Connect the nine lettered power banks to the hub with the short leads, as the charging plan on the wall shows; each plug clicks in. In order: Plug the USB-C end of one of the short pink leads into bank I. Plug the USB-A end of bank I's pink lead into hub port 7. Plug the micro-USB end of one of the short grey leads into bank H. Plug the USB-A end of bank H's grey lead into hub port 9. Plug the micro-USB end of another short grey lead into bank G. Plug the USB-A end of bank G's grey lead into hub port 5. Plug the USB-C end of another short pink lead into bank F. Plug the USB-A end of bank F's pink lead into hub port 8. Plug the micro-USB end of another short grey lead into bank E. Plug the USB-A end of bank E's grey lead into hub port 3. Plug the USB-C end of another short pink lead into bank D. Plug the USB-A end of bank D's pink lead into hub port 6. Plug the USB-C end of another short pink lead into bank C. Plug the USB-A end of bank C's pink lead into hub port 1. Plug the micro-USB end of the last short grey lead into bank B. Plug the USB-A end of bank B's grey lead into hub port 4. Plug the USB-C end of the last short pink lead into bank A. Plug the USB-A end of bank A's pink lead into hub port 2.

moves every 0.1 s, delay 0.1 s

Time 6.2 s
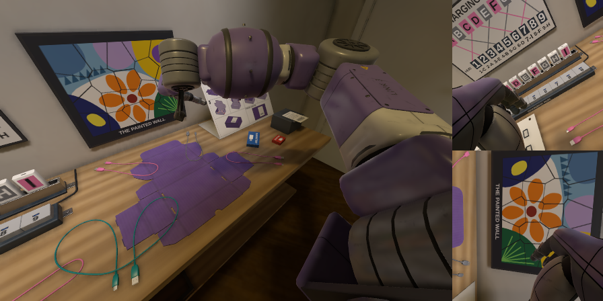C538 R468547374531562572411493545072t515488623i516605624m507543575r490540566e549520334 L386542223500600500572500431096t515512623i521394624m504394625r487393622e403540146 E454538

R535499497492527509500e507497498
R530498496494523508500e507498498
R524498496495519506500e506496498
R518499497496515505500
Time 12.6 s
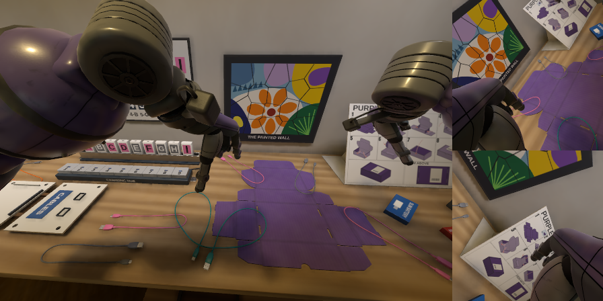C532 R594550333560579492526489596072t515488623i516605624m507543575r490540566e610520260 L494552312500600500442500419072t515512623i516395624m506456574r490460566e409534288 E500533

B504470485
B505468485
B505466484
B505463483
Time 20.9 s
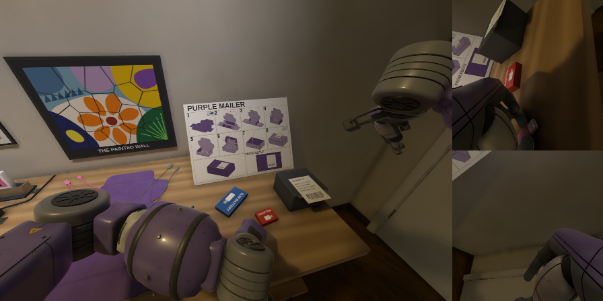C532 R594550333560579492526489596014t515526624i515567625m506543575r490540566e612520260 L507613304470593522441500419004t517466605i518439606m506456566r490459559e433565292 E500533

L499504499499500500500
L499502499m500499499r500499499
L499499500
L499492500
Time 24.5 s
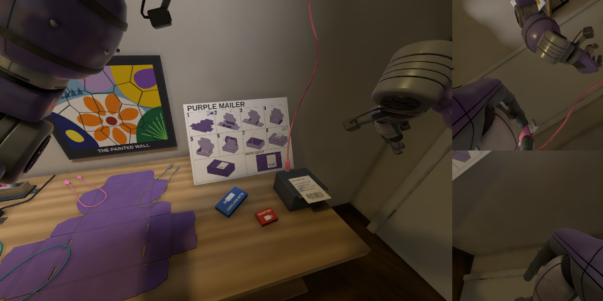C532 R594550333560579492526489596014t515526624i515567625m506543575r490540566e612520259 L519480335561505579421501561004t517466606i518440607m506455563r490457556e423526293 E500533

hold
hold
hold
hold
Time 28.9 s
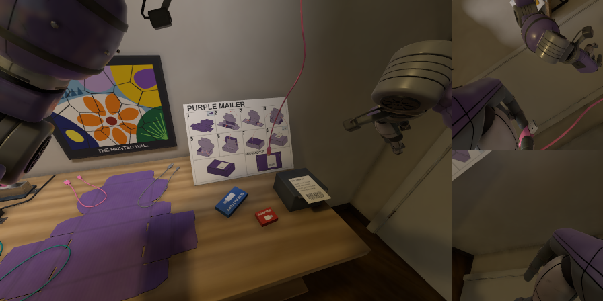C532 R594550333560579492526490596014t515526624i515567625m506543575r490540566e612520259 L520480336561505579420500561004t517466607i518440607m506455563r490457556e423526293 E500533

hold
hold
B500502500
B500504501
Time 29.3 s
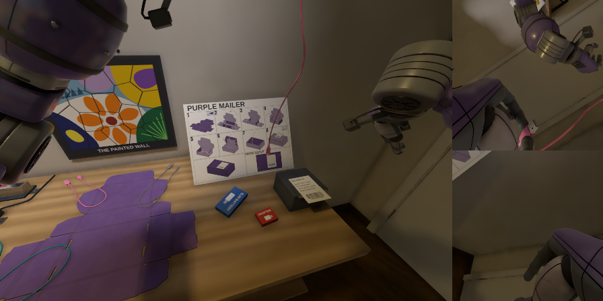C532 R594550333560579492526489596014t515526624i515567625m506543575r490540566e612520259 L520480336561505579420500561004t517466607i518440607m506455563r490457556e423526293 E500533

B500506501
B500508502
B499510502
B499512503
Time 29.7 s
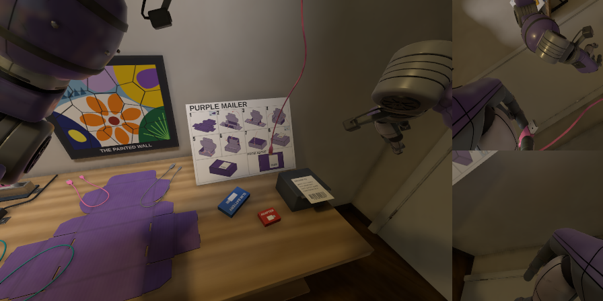C532 R594550333560579492526490596014t515526624i515567625m506543575r490540566e611520259 L520480336561505579420500561004t517466607i518440607m506455563r490457556e423526293 E500533

B499515503
B500517503
B500518504
B499520504
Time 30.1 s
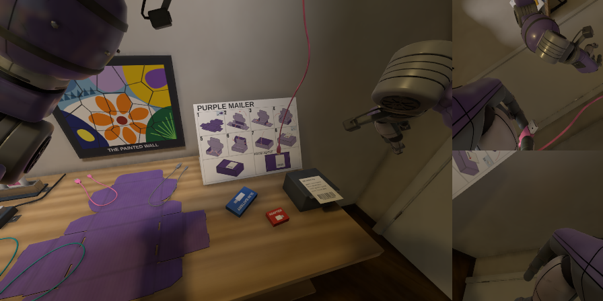C532 R594550333560579492526489596014t515526624i515567625m506543575r490540566e611520260 L520480336561505579420500561004t517466607i518440607m506455563r490457556e423526294 E500533

B499522505
B499524505
B499525505
B499527505
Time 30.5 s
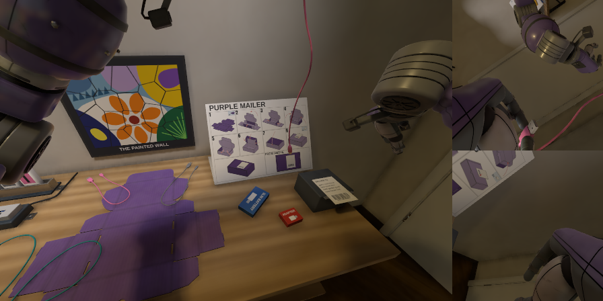C532 R594550333560579492526489596014t515526624i515567625m506543575r490540566e612520260 L520480336561505579420500561004t517466607i518440607m506455563r490457556e423526294 E500533

B498529506
B498531507
B499532507
B499533507
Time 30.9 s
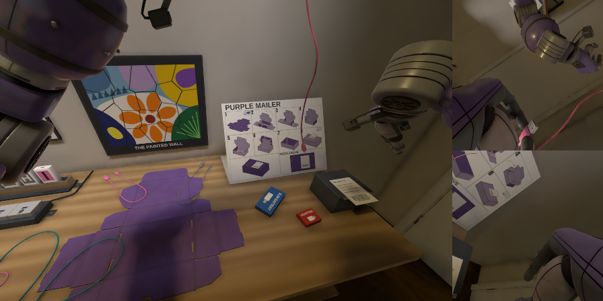C532 R594550333560579492526490596014t515526624i515567625m506543575r490540566e612520259 L520480336561505579420500561004t517466607i518440607m506455563r490457556e423526294 E500533

B499534507
B498536507
B498537508
B498538508
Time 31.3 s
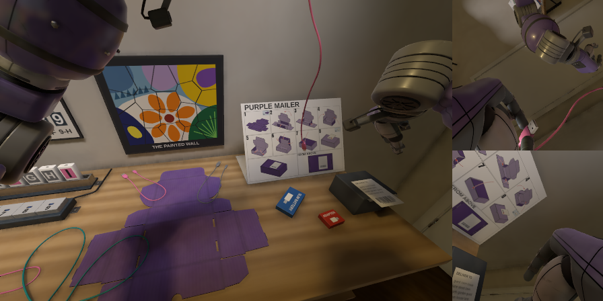C532 R594550333560579492526490596014t515526624i515567625m506543575r490540566e611520259 L520480336561505579420500561004t517466607i518440607m506455563r490457556e423526293 E500533

B498539508
B498539508
B498540509
B498541509
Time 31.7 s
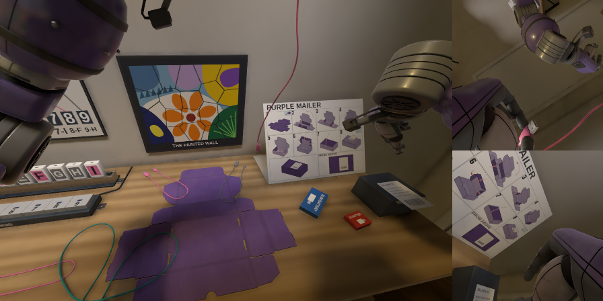C532 R594550333560579492526490596014t515526624i515567625m506543575r490540566e612520259 L520480336561505579420500561004t517466607i518440607m506455563r490457556e423526293 E500533

B498542509
B498542508
B498543509
B498543509
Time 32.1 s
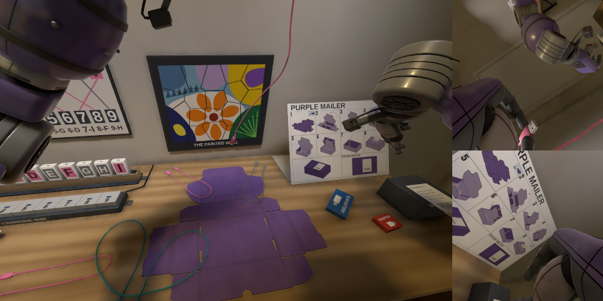C532 R594550333560579492526490596014t515526624i515567625m506543575r490540566e611520259 L520480336561505579420500561004t517466607i518440607m506455563r490457556e423526293 E500533

B499543509
B499543509
B498543509
B498543509
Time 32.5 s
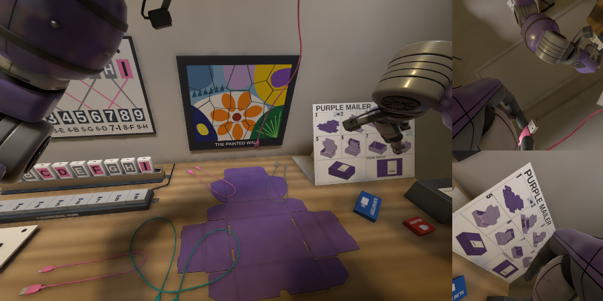C532 R594550333560579492526489596014t515526624i515567625m506543575r490540566e609520260 L520480336561505579420500561004t517466607i518440607m506455563r490457556e421526293 E500533

B498543509
B498543509
B498543509
B498542509
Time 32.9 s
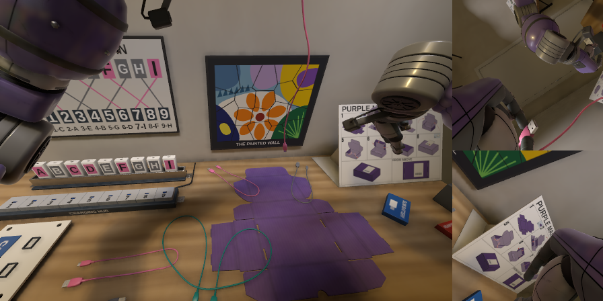C532 R594550333560579492526490596014t515526624i515567625m506543575r490540566e612520259 L520480336561505579420500561004t517466607i518440607m506455563r490457556e423526293 E500533

B498541509
B498540508
B498539508
B498538508
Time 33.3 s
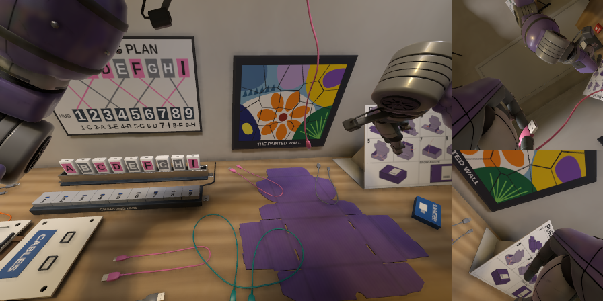C532 R594550333560579492526490596014t515526624i515567625m506543575r490540566e611520259 L520480336561505579420500561004t517466607i518440607m506455563r490457556e423526293 E500533

B498538508
B499537507
B499535507
B499534507
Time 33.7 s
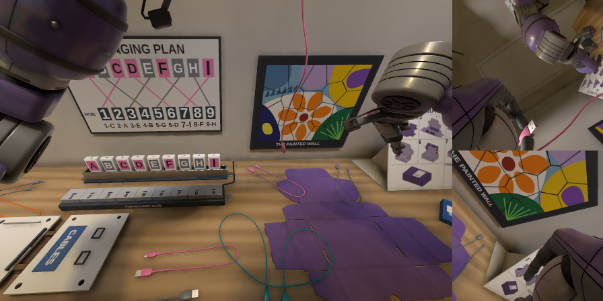C532 R594550333560579492526489596014t515526624i515567625m506543575r490540566e612520260 L520480336561505579420500561004t517466607i518440607m506455563r490457556e424526294 E500533

B498532507
B498531507
B498529506
B499528506
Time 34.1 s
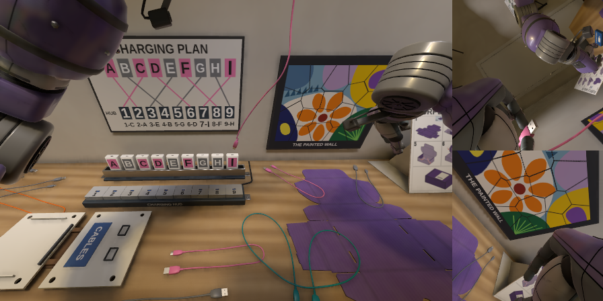C532 R594550333560579492526489596014t515526624i515567625m506543575r490540566e612520259 L520480336561505579420500561004t517466607i518440607m506455563r490457556e424526294 E500533

B499526505
B499525505
B499524505
B499521505
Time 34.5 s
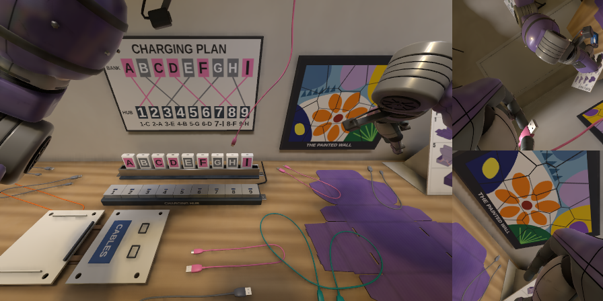C532 R594550333560579492526490596014t515526624i515567625m506543575r490540566e612520259 L520480336561505579420500561004t517466607i518440607m506455563r490457556e423526293 E500533

B499520504
B499517504
B500516503
B500513503
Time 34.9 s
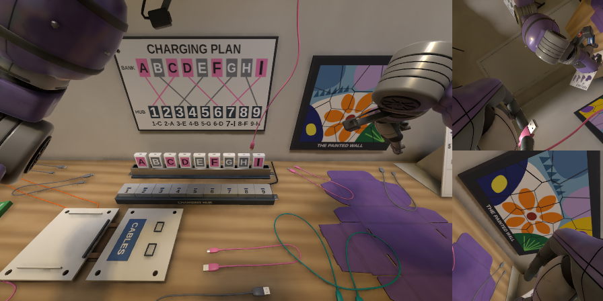C532 R594550333560579492526490596014t515526624i515567625m506543575r490540566e612520259 L520480336561505579420500561004t517466607i518440607m506455563r490457556e423526293 E500533

B500512502
B499509502
B499507501
B500505501
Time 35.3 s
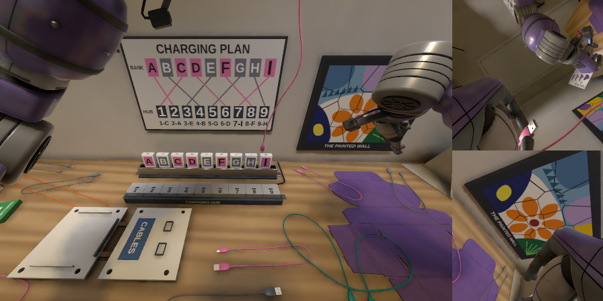C532 R594550333560579492526490596014t515526624i515567625m506543575r490540566e612520259 L520480336561505579420500561004t517466607i518440607m506455563r490457556e423526293 E500533

B500503501
hold
hold
hold
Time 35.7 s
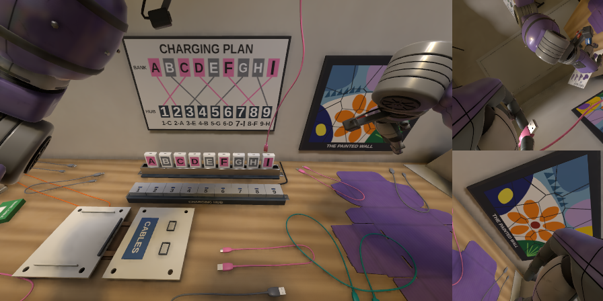C532 R594550333560579492526490596014t515526624i515567625m506543575r490540566e612520259 L520480336561505579420500561004t517466607i518440607m506455563r490457556e423526293 E500533

hold
hold
hold
hold
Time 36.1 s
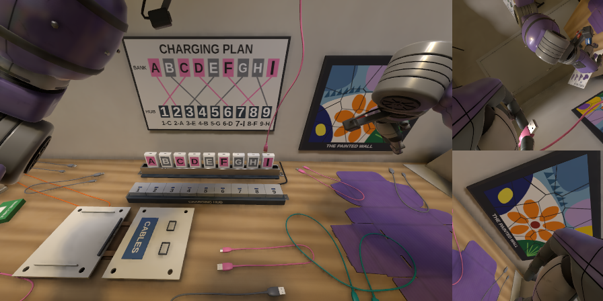C532 R594550333560579492526490596014t515526624i515567625m506543575r490540566e612520259 L520480336561505579420500561004t517466607i518440607m506455563r490457556e423526293 E500533

hold
R500511500
R499524500
R496539500
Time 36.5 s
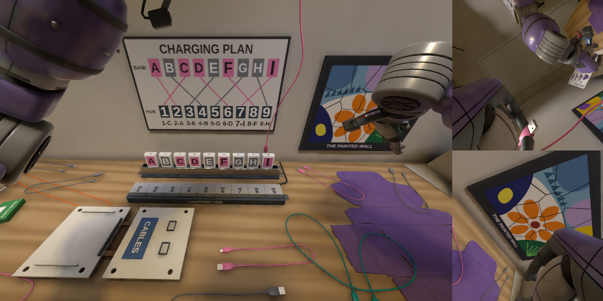C532 R594551333560579492526489596014t515526624i515567625m506543575r490540566e612520260 L520480336561505579420500561004t517466607i518440607m506455563r490457556e423526294 E500533

R488544499499500499500
R470536497498500498500e487506522
R453521496498500497500e474497535
R440508496498501496500e463488543
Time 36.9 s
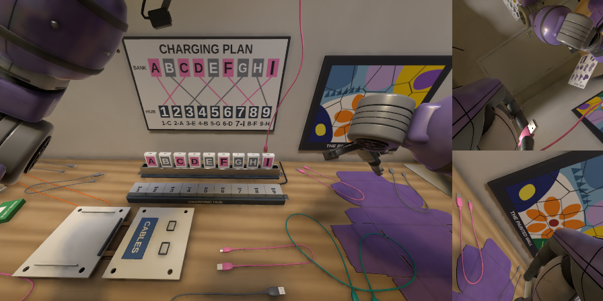C532 R588567332561578491526490596014t515526624i515567625m506543575r490540566e610525264 L520480336561505579420500561004t517466607i518440607m506455563r490457556e423526294 E500533

R435503495497501495500e451476545
R432500495496501495500e441465542
R433499495496501495500e432460535
R434500495496501495500e426463528
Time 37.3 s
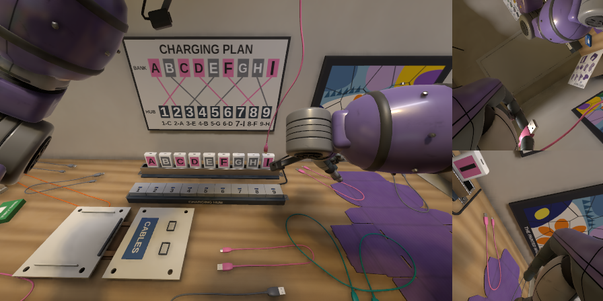C532 R563569330567574488526492596014t515526624i515567625m506543575r490540566e591516281 L520480336561505579420500561004t517466607i518440607m506455563r490457556e423526293 E500533

R434500495496501496500e424471521
R437499496496501496500e434490517
R440497499497500496500
R453491507498500497500
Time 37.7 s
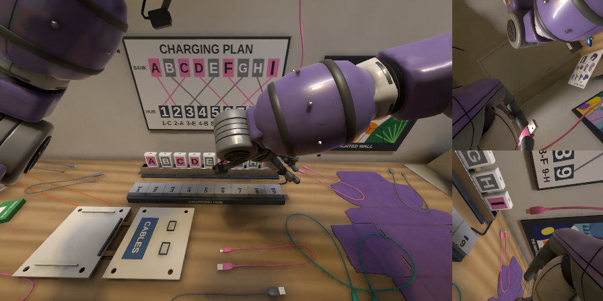C532 R536568328571568483527495596014t515526624i515567625m506543575r490540566e561505291 L520480336561505579420500561004t517466607i518440607m506455563r490457556e423526294 E500533

R465484515
R477477523499500500500
R483474527
R486473528
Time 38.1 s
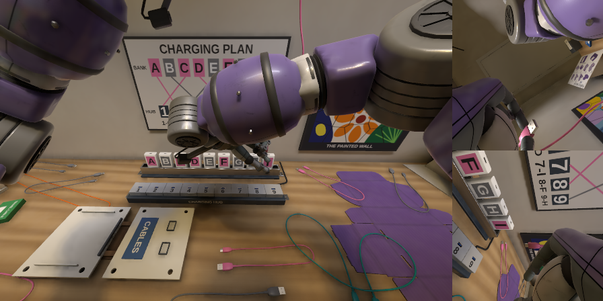C532 R520562333573565481528497596014t515526624i515567625m506543575r490540566e545506293 L520480336561505579420500561004t517466607i518440607m506455563r490457556e423526294 E500533

R486474528
R486473529
R487474527e479509501
R490479522e483513503
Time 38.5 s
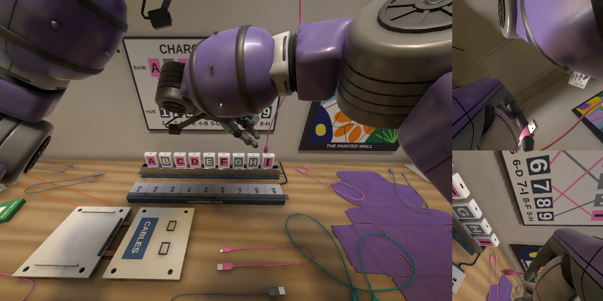C532 R514551344573566481528497596014t515526624i515567625m506543575r490540566e536505292 L520480336560505579420500561004t517466607i518440607m506455563r490457556e423526293 E500533

R494487515e488511502
R497494508e494507501
Re498502500
hold
